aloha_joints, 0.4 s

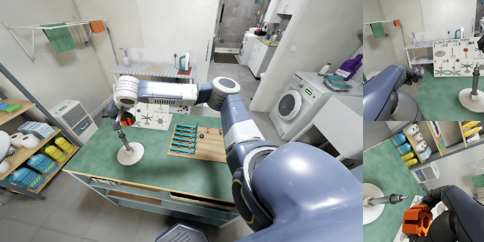R joints 23 96 -83 86 65 -66 10, 593 -27 1152, 32 -27 -91, 63 77 -1, 52, tips 16 12 124, 24 79 125, 7 79 125, -10 43 56, -22 42 51. L joints 5 106 108 83 -56 -112 -87, 515 350 1168, 15 -58 -80, -92 21 -32, 96, tips 15 12 123, 21 -106 124, 4 -106 125, -13 -107 122, -28 -104 102. Torso joints 666. Base. Camera 106 -41 1532, 63 -36 -69, -50 -87 0
[0.093, 1.849, 1.882, 1.449, -0.974, -1.960, -1.515, 1.00, 0.015, 0.012, 0.123, 0.021, -0.106, 0.124, 0.004, -0.106, 0.125, -0.013, -0.107, 0.122, -0.028, -0.104, 0.102, 0.396, 1.670, -1.453, 1.500, 1.127, -1.149, 0.168, 0.54, 0.016, 0.012, 0.124, 0.024, 0.079, 0.125, 0.007, 0.079, 0.125, -0.010, 0.043, 0.056, -0.022, 0.042, 0.051, 0.666, 0.000, 0.000, 0.000]

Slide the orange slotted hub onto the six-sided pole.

[0.091, 1.854, 1.878, 1.452, -0.976, -1.963, -1.513, 1.00, 0.015, 0.012, 0.123, 0.021, -0.106, 0.124, 0.004, -0.106, 0.125, -0.013, -0.107, 0.122, -0.028, -0.104, 0.102, 0.277, 1.597, -1.471, 1.326, 1.184, -1.003, -0.093, 0.39, 0.016, 0.030, 0.122, 0.023, 0.070, 0.124, 0.006, 0.070, 0.123, -0.010, 0.042, 0.056, -0.021, 0.041, 0.051, 0.664, 0.000, 0.000, 0.000]
